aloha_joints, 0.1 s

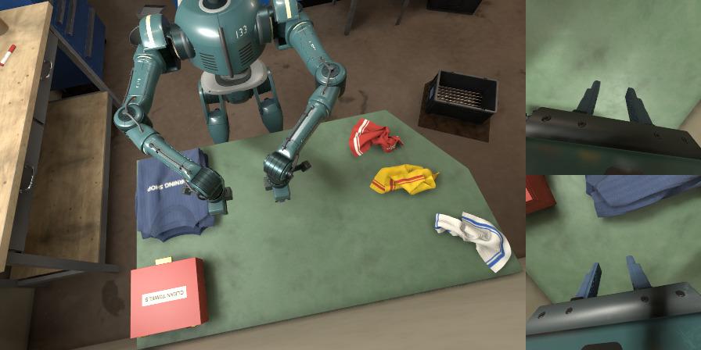R joints 92 17 -93 61 92 -89 -45, 583 -108 994, 0 0 -100, -100 3 0, 44. L joints 94 14 -97 60 96 -87 -45, 579 85 995, 0 1 -100, 100 -2 0, 45. Torso joints 425. Base. Camera 866 43 1843, -39 0 -92, 18 98 -8
[1.642, 0.240, -1.696, 1.045, 1.681, -1.519, -0.792, 0.41, 1.599, 0.298, -1.618, 1.063, 1.610, -1.549, -0.779, 0.40, 0.425, 0.000, 0.000, 0.000]

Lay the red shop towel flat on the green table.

[1.642, 0.242, -1.696, 1.047, 1.681, -1.519, -0.793, 0.41, 1.599, 0.296, -1.618, 1.063, 1.610, -1.550, -0.778, 0.40, 0.425, -0.001, 0.035, 0.000]
